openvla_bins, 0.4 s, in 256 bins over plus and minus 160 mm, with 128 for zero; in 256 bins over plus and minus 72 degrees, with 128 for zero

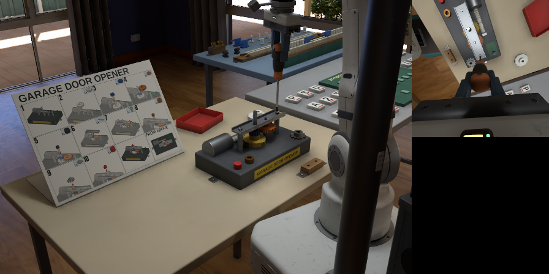R 207 -230 1254, 2 90 44, -44 -39 81, 31. Base. Camera 645, -3 -90 -44

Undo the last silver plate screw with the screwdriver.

128 129 129 129 202 165 50 128 128 128
